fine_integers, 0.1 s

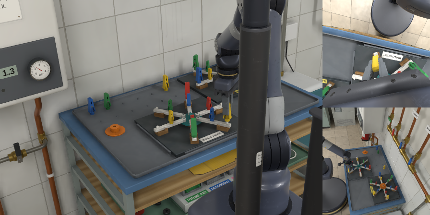R 369 -135 94, 0 0 -100, -50 86 0, 15. Base. Camera -599 648 772, 77 -43 -47, -51 -86 -6
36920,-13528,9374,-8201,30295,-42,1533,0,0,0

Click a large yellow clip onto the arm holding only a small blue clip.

36914,-13531,9006,-8198,30294,-45,0,-2,-3,1
